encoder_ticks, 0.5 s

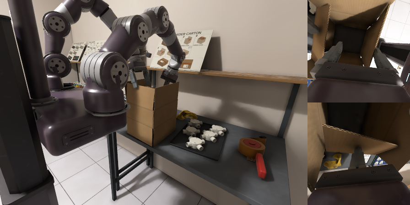R joints -7 44 11 70 -153 -56 145, 556 -42 258, -2 38 -93, -46 82 34, 0. L joints -19 9 22 105 -148 -40 -92, 394 -9 311, 2 -37 -93, -100 -4 0, 94. Torso joints 790. Base. Camera -171 -557 456, 74 60 -30, 64 -77 2
1965,2549,2168,2847,304,1406,3694,0,1827,2146,2299,3245,365,1591,1000,94,790,0,0,2048

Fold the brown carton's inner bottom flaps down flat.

1969,2562,2196,2867,322,1456,3658,0,1856,2251,2281,3137,351,1564,990,94,790,0,0,2048
